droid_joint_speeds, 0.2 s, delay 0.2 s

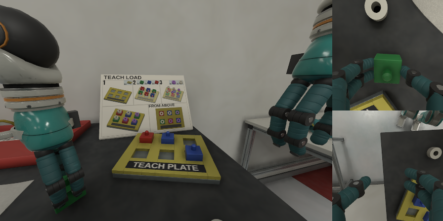R joints 110 74 -98 122 -76 72 137, 382 -202 145, 0 2 -100, -32 95 2, 56, tips 0 -37 145, 12 36 147, -12 35 147. L joints 97 72 -99 128 -92 66 133, 347 211 51, -1 -1 -100, 53 85 -1, 38, tips 0 28 145, 12 -28 146, -12 -28 147. Torso joints 482. Base. Head 5 15. Camera 201 8 236, 96 8 -26, 9 -100 0

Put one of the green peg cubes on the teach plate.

[0.01, 0.01, 0.01, 0.01, 0.00, 0.01, 0.00, 0.56, 0.000, 0.000, 0.000, 0.000, 0.000, 0.000, 0.000, 0.000, 0.000, 0.19, -0.15, 0.13, -0.24, 0.28, 0.15, 0.18, 0.81, 0.000, 0.000, 0.000, 0.000, 0.000, 0.000, 0.000, 0.000, 0.000, -0.002, 0.000, 0.000, 0.00, 0.00, 0.00]
